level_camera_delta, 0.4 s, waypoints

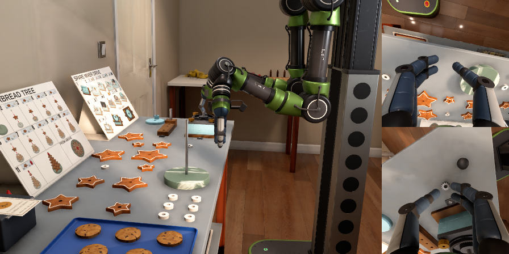R 95 409 1829, 0 100 0, 87 0 -49, 19, tips 0 -19 146, 12 18 147, -12 18 146. L 100 360 1227, 0 100 0, -6 0 -100, 27, tips 0 22 146, 12 -21 146, -12 -21 146. Base. Camera 1302, 0 25 97, 100 -1 0

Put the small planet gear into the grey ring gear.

R500520501500500500501t500500500i500500500m500500500 L500500500500500500501t500500500i500500500m500500500 B500500500
